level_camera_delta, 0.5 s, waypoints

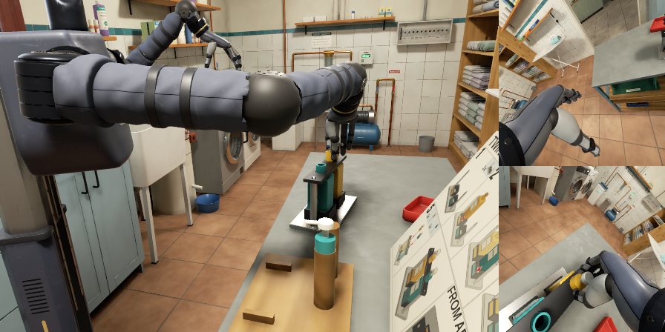R 201 273 866, 0 100 0, 11 0 99, 25, tips 14 28 124, 21 69 125, 4 66 124, -13 63 122, -27 65 110. L -100 79 1292, 0 100 0, -98 0 -20, 96, tips 15 12 123, 21 -106 124, 4 -106 125, -13 -107 122, -28 -104 102. Base. Camera 425, -2 32 95, 100 5 0

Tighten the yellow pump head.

R500500500500587500485t503511497i500492498m500499500r500500500l500500500 L500500500 B500500500
